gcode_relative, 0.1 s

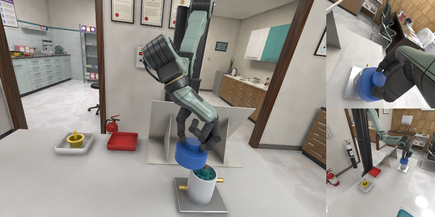R 685 -108 207, 0 0 -100, 34 94 0, 39, tips 20 27 148, 30 85 150, 7 85 150, -14 52 67. Base. Camera 1063 -243 445, -93 9 -35, 5 99 10

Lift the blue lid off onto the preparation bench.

G91 G1 X-4.9 Y-21.7 Z-5.9 A0.0 B0.0 C-3.1 S24.0
